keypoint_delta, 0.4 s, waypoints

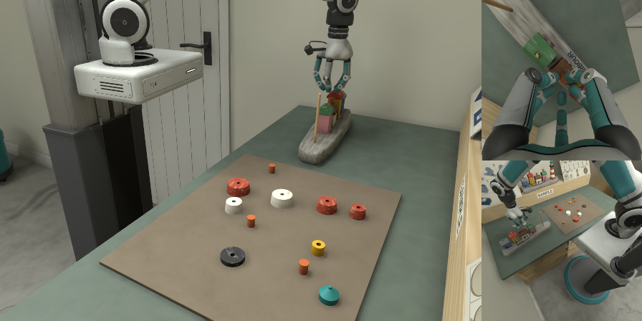R 288 302 1143, -1 100 1, 51 0 86, 26, tips 0 -21 146, 20 -7 147, 12 17 147, -13 18 147, -20 -6 147. Base. Camera 1292, 0 44 90, 100 -1 0

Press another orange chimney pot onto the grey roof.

R451451434498499494503500501t500498500i501500500m501501500r500500499l498499500 B500501500
